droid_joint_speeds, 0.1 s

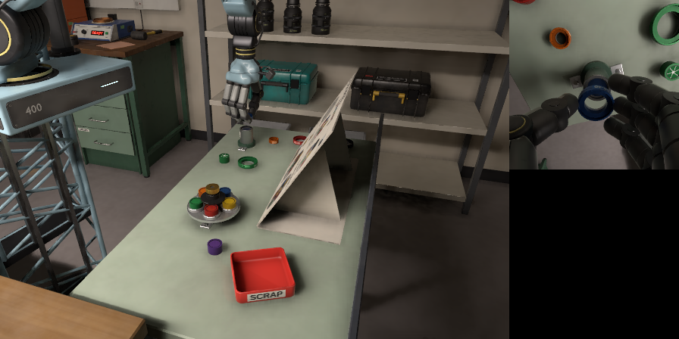R joints -30 45 37 115 -47 36 -163, 357 506 111, -1 0 -100, -14 -99 1, 40, tips 0 -31 176, 30 24 177, 0 33 179, -30 24 177. Torso joints 629. Camera 960 -490 553, -44 76 -49, 87 50 -1

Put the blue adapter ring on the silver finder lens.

[0.01, 0.02, -0.02, 0.00, -0.02, -0.02, -0.01, 0.83, 0.000, 0.000, 0.000, 0.000, 0.000, 0.000, 0.000, 0.000, 0.000, 0.000, 0.000, 0.000, 0.000]
